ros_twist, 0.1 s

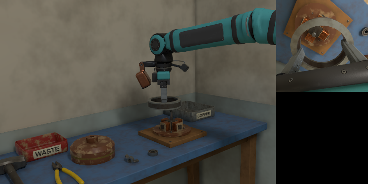R 610 413 152, 0 0 -100, -98 22 0, 90. Base. Camera -499 626 405, 98 -10 -19, -11 -99 -4

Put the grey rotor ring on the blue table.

twist: {linear: {x: -0.076, y: 0.213, z: -0.028}, angular: {x: -0.01, y: 0.00, z: 0.30}}
gripper: {position: 0.110}
cmd_vel: {linear: {x: 0.000, y: 0.000}, angular: {z: 0.00}}
